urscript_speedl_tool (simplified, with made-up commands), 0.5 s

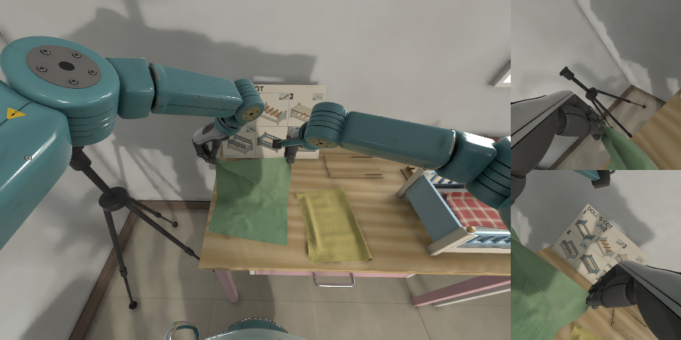R 101 423 414, -8 100 -1, 0 1 100, 0, tips 18 46 125, 23 54 127, 5 46 124. L -124 421 417, 1 100 0, 100 -1 -8, 0, tips 16 -49 124, 23 -55 127, 5 -44 123. Base. Head 0 49. Camera 1420, 0 75 66, 100 0 0

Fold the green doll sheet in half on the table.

right: speedl(in_tool([-0.005, 0.055, 0.053, -0.01, -0.02, 0.00]), a=5)
right: rq_move(255)
right: set_thumb([0.000, 0.000, 0.000])
right: set_index([0.000, 0.000, 0.000])
right: set_middle([0.000, 0.000, 0.000])
left: speedl(in_tool([0.052, -0.005, 0.054, 0.00, 0.00, 0.00]), a=5)
left: rq_move(255)
left: set_thumb([0.000, 0.000, 0.000])
left: set_index([0.000, 0.000, 0.000])
left: set_middle([0.000, 0.000, 0.000])
set_base([0.000, 0.000, 0.000])
set_head([0.00, 0.00])
